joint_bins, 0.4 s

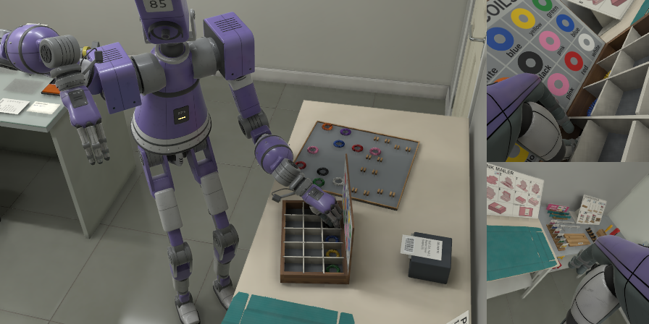R joints 17 126 28 101 116 -71 27, 431 -321 571, 0 0 -100, 100 0 0, 96, tips 15 -12 123, 21 106 124, 4 106 125, -13 107 122. L joints 13 12 -4 101 -33 -47 36, 490 312 37, 30 36 -88, -88 -24 -40, 3, tips 15 -34 124, 16 -60 125, 6 -44 75, -10 -40 66. Torso joints 490. Base. Camera 1574 -434 1397, -71 30 -64, 43 90 -6

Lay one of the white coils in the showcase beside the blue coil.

128 128 128 128 128 128 128 255 128 128 128 128 128 128 128 128 128 128 128 128 120 135 132 166 152 98 109 12 128 128 128 128 128 128 128 128 128 128 128 128 128 128 128 128
